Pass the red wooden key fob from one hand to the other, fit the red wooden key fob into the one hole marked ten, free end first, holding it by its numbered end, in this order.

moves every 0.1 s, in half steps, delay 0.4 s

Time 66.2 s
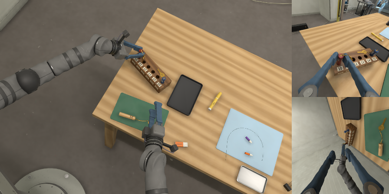C566 R545768350511535593474591468036e539741206 L535801435579555526531500405016e415764370

L500516500
L500516500
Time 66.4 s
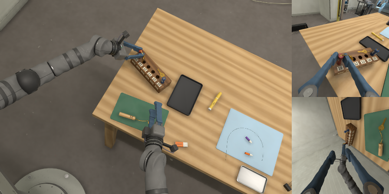C566 R545768350511535593474591468036e539741206 L535803435579555526531500405016e416764369

L500514500
L500514500
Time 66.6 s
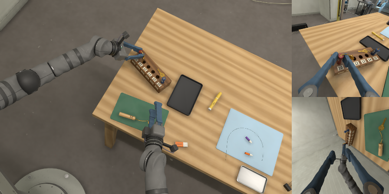C566 R545768350511535593474591468036e539741206 L535804435579555526531500405016e416764369

L500514500
L500516500
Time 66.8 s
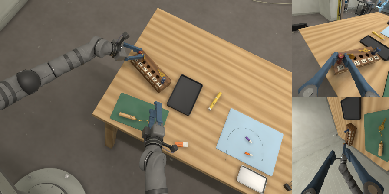C566 R545768350511535593474591468036e539741206 L535805435579555526531500405016e416764369

hold
L500508500
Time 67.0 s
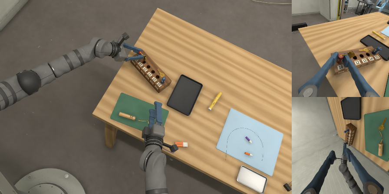C566 R545768350511535593474591468036e539741206 L535806435579555526531500405016e416765368

hold
hold
